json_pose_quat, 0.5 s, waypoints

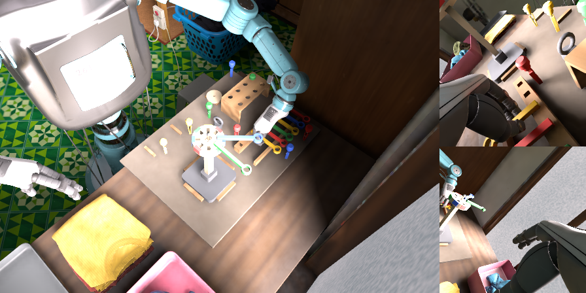R 447 -282 353, 26 22 -94, 72 61 34, 96, tips 15 -12 123, 21 106 124, 4 106 125. L 530 301 46, 0 2 -100, -8 100 2, 5, tips 15 -37 124, 21 -56 125, 4 -57 125. Base. Camera 879 -238 991, -37 37 -85, 68 73 2
{"right": {"position": [0.447, -0.282, 0.353], "rotation": [0.074, 0.415, 0.893, 0.156], "gripper": 0.096, "thumb": [0.015, -0.012, 0.123], "index": [0.021, 0.106, 0.124], "middle": [0.004, 0.106, 0.125]}, "left": {"position": [0.530, 0.301, 0.046], "rotation": [0.002, -0.038, 0.999, 0.009], "gripper": 0.005, "thumb": [0.015, -0.037, 0.124], "index": [0.021, -0.056, 0.125], "middle": [0.004, -0.057, 0.125]}, "base": [0.000, 0.000, 0.000]}

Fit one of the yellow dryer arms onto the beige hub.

{"left": {"position": [0.519, 0.297, 0.084], "rotation": [0.002, -0.042, 0.999, 0.009], "gripper": 0.000, "thumb": [0.017, -0.051, 0.119], "index": [0.020, -0.047, 0.122], "middle": [0.004, -0.052, 0.123]}}
